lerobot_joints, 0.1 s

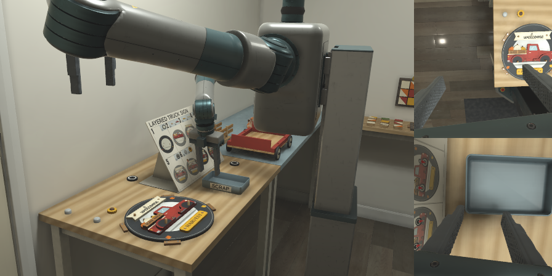R joints 81 31 -122 133 -117 80 29, 357 -182 80, -4 -18 -98, -98 18 0, 62. L joints 111 60 -85 117 111 -106 61, 485 330 479, 0 0 -100, 0 -100 0, 128. Torso joints 829. Base. Camera -116 1121 636, 33 -90 -29, -93 -36 2
{"right_j1.pos": 80.6, "right_j2.pos": 31.2, "right_j3.pos": -121.7, "right_j4.pos": 133.1, "right_j5.pos": -117.0, "right_j6.pos": 79.7, "right_j7.pos": 28.8, "right_grip.pos": 48, "left_j1.pos": 111.3, "left_j2.pos": 59.8, "left_j3.pos": -84.5, "left_j4.pos": 116.8, "left_j5.pos": 111.0, "left_j6.pos": -105.9, "left_j7.pos": 60.6, "left_grip.pos": 100, "t1.pos": 828.7, "forward.pos": 0.0, "left.pos": 0.0, "turn_left.pos": 0.0}

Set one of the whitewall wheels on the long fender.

{"right_j1.pos": 82.9, "right_j2.pos": 46.6, "right_j3.pos": -126.2, "right_j4.pos": 137.1, "right_j5.pos": -123.1, "right_j6.pos": 74.5, "right_j7.pos": 20.4, "right_grip.pos": 48, "left_j1.pos": 111.4, "left_j2.pos": 59.7, "left_j3.pos": -84.5, "left_j4.pos": 116.8, "left_j5.pos": 111.0, "left_j6.pos": -106.0, "left_j7.pos": 60.6, "left_grip.pos": 100, "t1.pos": 827.8, "forward.pos": 0.0, "left.pos": 0.1, "turn_left.pos": 0.0}
